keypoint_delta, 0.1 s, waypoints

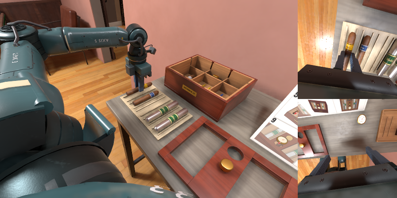R 389 167 -91, 1 100 1, 71 0 -71, 110. L -41 355 471, 0 100 0, 59 0 -81, 18. Base. Head 45 42. Camera 400, 0 67 74, 100 0 0

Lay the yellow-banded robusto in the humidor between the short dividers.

R502499502497501497497501497 L511461502498500502502500494 B500500500 E497500
